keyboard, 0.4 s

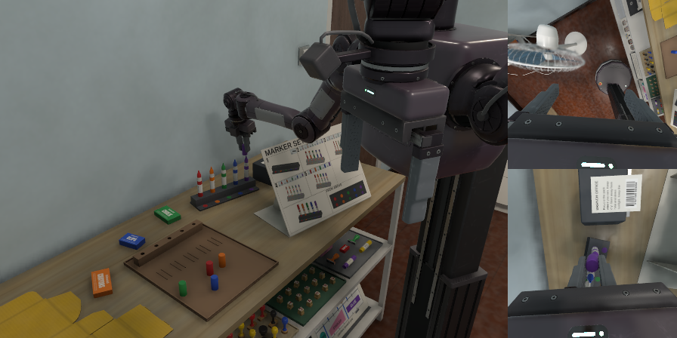R -44 672 1543, 14 98 17, 79 -1 -61, 19. L 135 231 428, 0 100 0, -34 0 94, 110. Base. Camera 1647, -1 44 90, 100 1 0

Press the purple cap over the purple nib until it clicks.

R> d5 f14 s3 x19
